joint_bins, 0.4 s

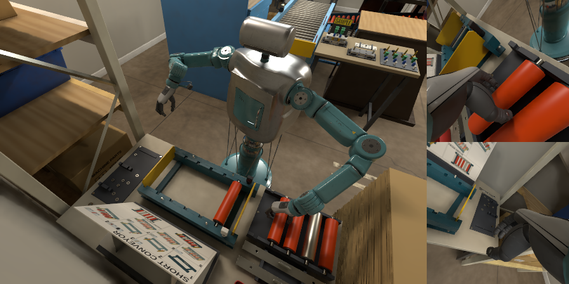R joints 72 57 -53 127 55 -93 58, 479 -243 235, -1 0 -100, 100 -1 -1, 34, tips 15 23 124, 21 71 125, 4 72 125. L joints 40 86 -57 96 104 -52 -71, 382 473 39, 0 27 -96, -35 90 25, 56, tips 15 -11 124, 21 -82 125, 4 -82 126. Torso joints 306. Base. Camera 831 527 941, -43 -49 -76, -76 65 1

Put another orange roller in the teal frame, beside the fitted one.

128 128 128 128 128 128 128 90 128 128 128 128 128 128 128 128 128 128 127 128 128 125 128 130 122 128 123 128 128 129 128 128 130 127 128 128 128 128
